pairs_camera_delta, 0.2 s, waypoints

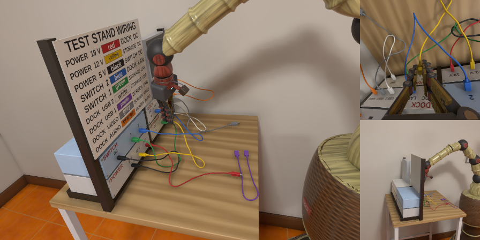R -42 -12 880, 6 69 72, -53 64 -56, 10. Base. Camera 549, -10 -87 -48

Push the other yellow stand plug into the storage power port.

position x=-9 y=+19 z=+29 rotation rx=+0.5 ry=-10.9 rz=-6.4 grip=-10 | base forward=+0 left=+0 turn_left=+0.0
